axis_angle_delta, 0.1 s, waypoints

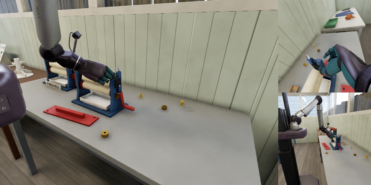R 527 81 195, 77 3 -63, 3 -100 0, 23, tips 15 20 125, 15 73 125, 6 43 74, -10 41 64, -21 39 59. Base. Camera 54 -357 397, 79 47 -40, 52 -85 2

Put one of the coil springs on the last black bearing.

position: -1.7 -0.1 2.7; rotation: -0.65 -0.54 -0.53 0.2; gripper: 2.3; thumb: 0.0 0.0 0.0; index: 0.0 -0.1 0.0; middle: 0.1 0.0 -0.1; ring: 0.0 0.0 0.1; little: 0.0 0.0 0.0
base: 0.0 0.1 0.0
